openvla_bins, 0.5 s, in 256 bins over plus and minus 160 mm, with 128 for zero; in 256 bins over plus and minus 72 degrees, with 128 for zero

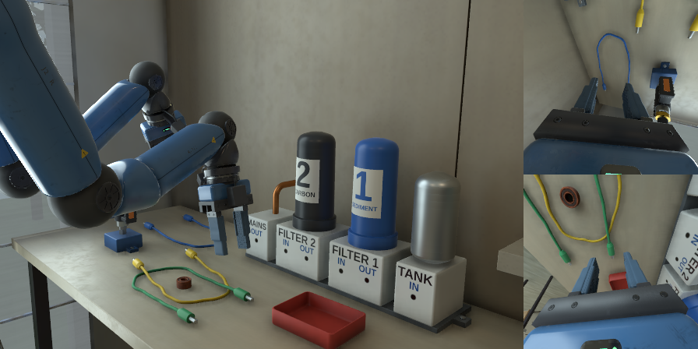R -56 137 939, 14 99 3, 73 -12 67, 46. L -205 -25 1171, 18 81 56, -88 38 -27, 46. Base. Camera 410, 1 -98 -19

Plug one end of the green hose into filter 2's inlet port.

138 180 123 128 130 128 103 128 128 128 128 128 128 124 128 128 128
